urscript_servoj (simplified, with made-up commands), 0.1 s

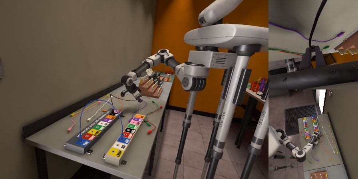R joints 85 112 -112 122 96 -101 19, 472 -287 73, -55 -37 -75, 28 -93 25, 12. Torso joints 663. Base. Camera 741 717 449, -20 -94 -27, -98 19 8
servoj([1.4788, 1.9512, -1.9592, 2.1236, 1.6804, -1.7692, 0.3368])
rq_move(226)
set_torso([0.663])
set_base([0.000, 0.000, 0.0000])

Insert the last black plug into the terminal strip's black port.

servoj([1.4478, 1.9749, -1.9022, 2.2362, 1.6898, -1.7112, 0.6008])
rq_move(233)
set_torso([0.665])
